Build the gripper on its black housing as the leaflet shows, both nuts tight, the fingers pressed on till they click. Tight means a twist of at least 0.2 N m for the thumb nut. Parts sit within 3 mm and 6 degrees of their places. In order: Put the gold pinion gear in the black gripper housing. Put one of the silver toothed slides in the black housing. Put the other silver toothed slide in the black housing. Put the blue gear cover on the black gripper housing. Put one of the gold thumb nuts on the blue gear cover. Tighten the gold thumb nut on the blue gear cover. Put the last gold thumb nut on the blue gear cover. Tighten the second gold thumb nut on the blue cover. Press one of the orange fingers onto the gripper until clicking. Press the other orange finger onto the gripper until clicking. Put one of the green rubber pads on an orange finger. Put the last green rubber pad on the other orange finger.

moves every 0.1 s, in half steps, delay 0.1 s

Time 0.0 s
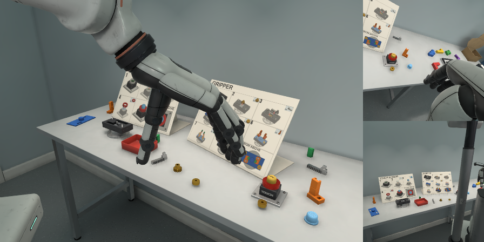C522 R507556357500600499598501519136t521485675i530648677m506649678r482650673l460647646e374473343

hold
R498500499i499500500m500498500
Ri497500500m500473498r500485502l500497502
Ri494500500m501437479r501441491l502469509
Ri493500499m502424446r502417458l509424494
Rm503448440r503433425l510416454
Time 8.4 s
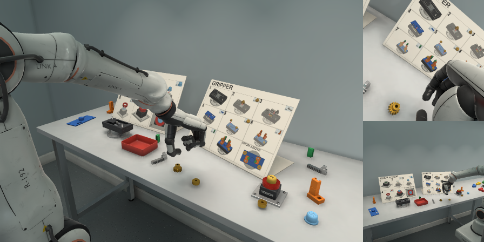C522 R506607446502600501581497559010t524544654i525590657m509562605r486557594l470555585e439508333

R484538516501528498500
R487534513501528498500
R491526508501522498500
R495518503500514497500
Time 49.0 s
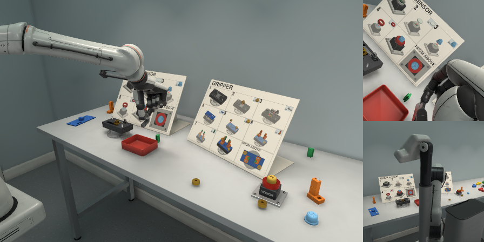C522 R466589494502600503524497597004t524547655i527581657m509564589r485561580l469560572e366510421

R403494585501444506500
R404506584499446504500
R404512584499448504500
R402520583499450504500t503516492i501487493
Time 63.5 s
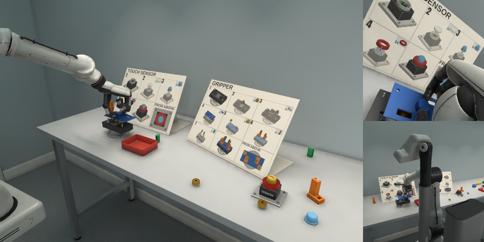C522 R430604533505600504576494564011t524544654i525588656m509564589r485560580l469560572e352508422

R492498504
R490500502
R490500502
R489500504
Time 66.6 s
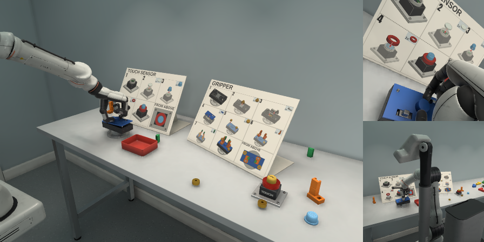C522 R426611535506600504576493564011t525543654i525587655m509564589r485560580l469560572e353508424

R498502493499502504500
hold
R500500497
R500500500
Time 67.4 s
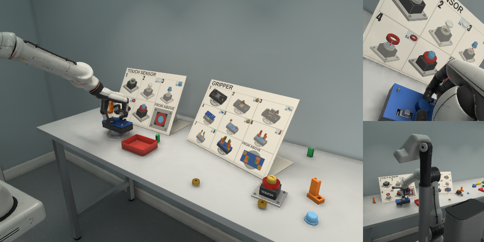C522 R426612535505600503577495564011t524543654i525587656m509564589r485560580l469560572e354508425

R498500496
R498504496
R500506497
hold
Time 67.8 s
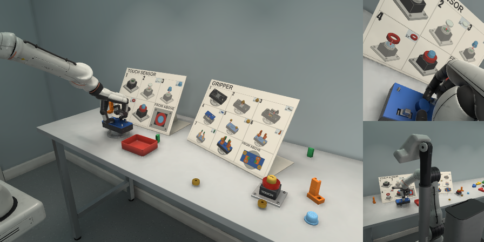C522 R426612535505600503577495564011t524544654i525587656m509564589r485560580l469560572e353508425

hold
R501498498
hold
hold
hold
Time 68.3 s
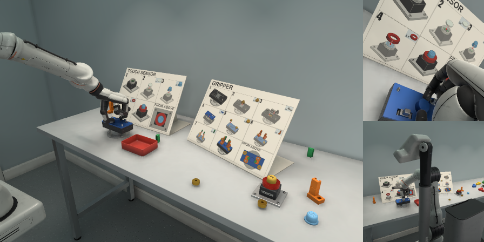C522 R426612535505600503577495564012t524543654i525588656m509564589r486561579l469560572e354508425

R498500499t501507498i501493497r500501499
Rt500503499i500497499
Rt500499500i500500501r500499500
Rt500499500i500501500r500499500
Rt500498500i500502500
Rt500498500i500502499
Rt500496500i500504499
Rt500495500i499506500m500498507r501497504l500498505
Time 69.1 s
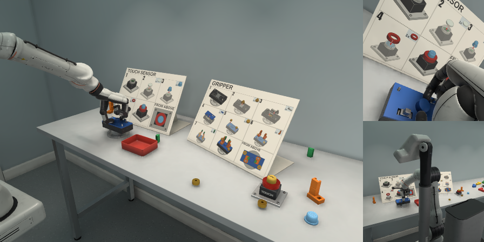C522 R426613535504600503577495564017t524540654i525591655m509564589r486560580l469560572e354508425

Rt500497501m500497510r501498509l500498504
Ri499503501m500498511r500499507l501497508
Rm500500508r499500504l501500505
R501494498m500500505r499500503l500501504
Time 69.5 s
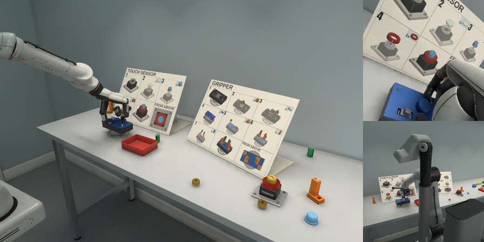C522 R426613535504600503577495564021t524537655i524596656m509561602r486558588l469557580e354508425

R500488497m500500503r500500503l500500502
R500476497r500500503l500499502
R498466499r500500503
R512458486r500500503l501499501
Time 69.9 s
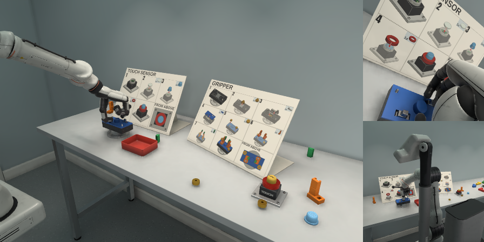C522 R426608535505600503577495564021t524537655i524596656m509561605r486557592l469557583e353508424

R528454466500502500500l501499501
R550452443l501499501
R568452422500504500500l501499501
R580456408500504500500
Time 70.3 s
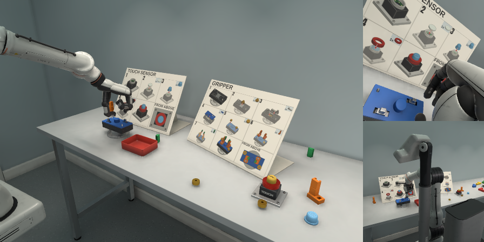C522 R436598523505600503578494562021t524537655i524596656m509561605r486557594l470555584e350507417

R584466403500504500500
R585478402
R585486402497504500500
R587492398
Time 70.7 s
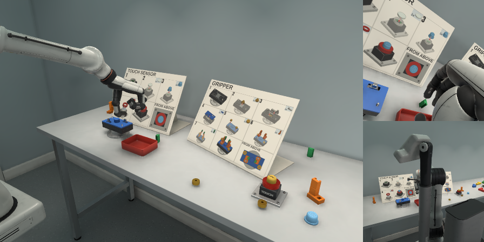C522 R454593502504600503580495560021t524537655i524596656m509561605r486557594l470555584e348507414

R586496400498504499500
R587502398498506499500
R587506398
R588508401497504497500
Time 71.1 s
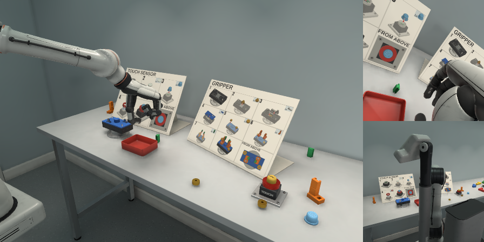C522 R473593480503600503581495558021t524537655i524596656m509561605r486557594l470555584e353508416

R585512402
R586516400498504499500
R586520400498506499500
R584528403
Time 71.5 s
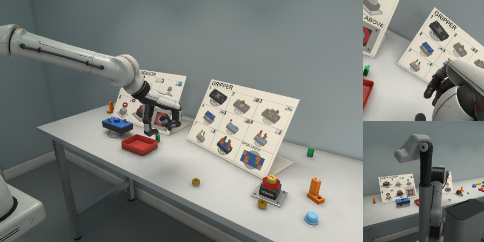C522 R492596458503600503583496556021t524537655i524596656m509561605r486557594l470555584e366510416

R581534403498504499500
R577546408498506499500
R575556414500506497500
R564564426500506497500
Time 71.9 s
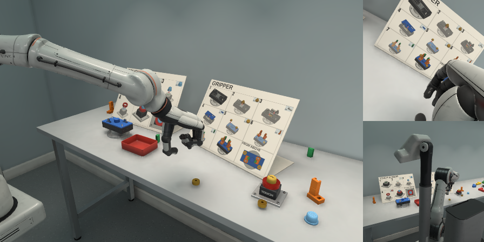C522 R509606437502600503584496554021t524537655i524596656m509561605r486557594l470555584e382515413

R552564441
R533552460497504497500
R521538475
R509520489
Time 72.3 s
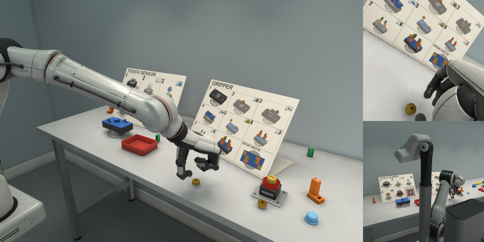C522 R517618427502600503586497552021t524537655i524596656m509561605r486557594l470555584e393520410

R503508497
hold
hold
hold
